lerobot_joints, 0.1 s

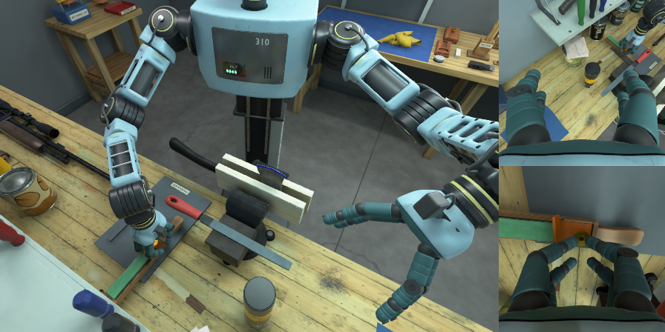R joints 51 25 -53 75 -129 95 50, 543 -164 63, 1 0 -100, -97 23 -1, 9, tips 18 -13 129, 19 12 129, -19 16 131, -19 -16 131. L joints 73 44 -33 68 -87 90 -132, 623 265 388, 36 -65 -67, -87 -49 0, 112, tips 19 66 131, 19 -66 131, -19 -66 131, -19 66 131. Torso joints 794. Base. Camera 782 142 753, -62 -13 -77, -20 98 0
{"right_j1.pos": 51.0, "right_j2.pos": 24.5, "right_j3.pos": -53.4, "right_j4.pos": 74.7, "right_j5.pos": -128.8, "right_j6.pos": 95.1, "right_j7.pos": 49.9, "right_grip.pos": 8, "right_thumb_x.pos": 18.1, "right_thumb_y.pos": -13.0, "right_thumb_z.pos": 129.4, "right_index_x.pos": 18.6, "right_index_y.pos": 12.3, "right_index_z.pos": 129.2, "right_middle_x.pos": -18.6, "right_middle_y.pos": 15.6, "right_middle_z.pos": 130.8, "right_ring_x.pos": -18.6, "right_ring_y.pos": -15.8, "right_ring_z.pos": 130.6, "left_j1.pos": 72.7, "left_j2.pos": 43.7, "left_j3.pos": -33.2, "left_j4.pos": 67.5, "left_j5.pos": -86.9, "left_j6.pos": 90.0, "left_j7.pos": -132.1, "left_grip.pos": 100, "left_thumb_x.pos": 18.6, "left_thumb_y.pos": 66.1, "left_thumb_z.pos": 131.1, "left_index_x.pos": 18.6, "left_index_y.pos": -66.1, "left_index_z.pos": 131.0, "left_middle_x.pos": -18.6, "left_middle_y.pos": -66.1, "left_middle_z.pos": 131.0, "left_ring_x.pos": -18.6, "left_ring_y.pos": 66.1, "left_ring_z.pos": 131.0, "t1.pos": 793.7, "forward.pos": 0.0, "left.pos": 0.0, "turn_left.pos": 0.0}

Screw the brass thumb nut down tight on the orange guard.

{"right_j1.pos": 50.8, "right_j2.pos": 24.7, "right_j3.pos": -53.3, "right_j4.pos": 74.8, "right_j5.pos": -128.8, "right_j6.pos": 95.1, "right_j7.pos": 51.4, "right_grip.pos": 22, "right_thumb_x.pos": 18.1, "right_thumb_y.pos": -21.0, "right_thumb_z.pos": 131.4, "right_index_x.pos": 18.6, "right_index_y.pos": 21.3, "right_index_z.pos": 131.2, "right_middle_x.pos": -18.6, "right_middle_y.pos": 20.6, "right_middle_z.pos": 131.8, "right_ring_x.pos": -18.6, "right_ring_y.pos": -20.8, "right_ring_z.pos": 131.6, "left_j1.pos": 72.8, "left_j2.pos": 43.6, "left_j3.pos": -33.3, "left_j4.pos": 67.3, "left_j5.pos": -86.9, "left_j6.pos": 90.0, "left_j7.pos": -132.1, "left_grip.pos": 100, "left_thumb_x.pos": 18.6, "left_thumb_y.pos": 66.1, "left_thumb_z.pos": 131.0, "left_index_x.pos": 18.6, "left_index_y.pos": -66.2, "left_index_z.pos": 131.0, "left_middle_x.pos": -18.6, "left_middle_y.pos": -66.2, "left_middle_z.pos": 131.0, "left_ring_x.pos": -18.6, "left_ring_y.pos": 66.2, "left_ring_z.pos": 131.0, "t1.pos": 793.4, "forward.pos": -0.1, "left.pos": 0.1, "turn_left.pos": 0.0}
